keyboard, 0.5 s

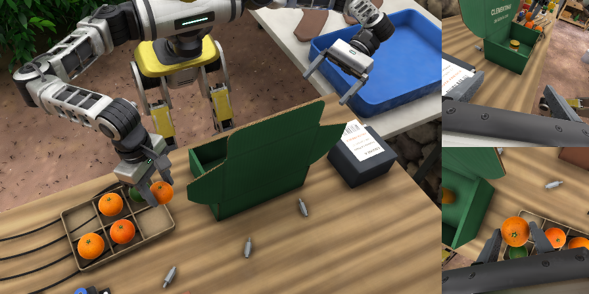R -117 745 437, 27 95 -15, -47 0 -88, 51. L 281 728 739, -67 45 -59, -67 -1 74, 110. Camera 1724, 1 80 60, 100 -2 0

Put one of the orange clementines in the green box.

R> d68 r25 w36 k3 q1 l4 x4
